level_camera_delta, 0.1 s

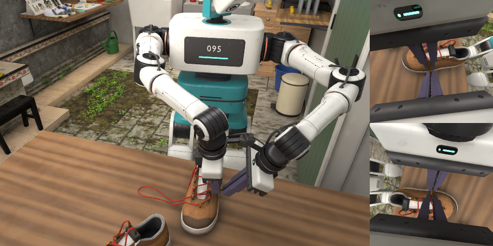R 96 595 590, 13 96 23, -12 25 -96, 10. L 130 609 589, -44 86 27, 12 -24 96, 4. Base. Camera 695, 1 54 84, 100 -1 0

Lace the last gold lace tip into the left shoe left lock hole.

R501506501500500500500 L500499500500500500496 B500500500
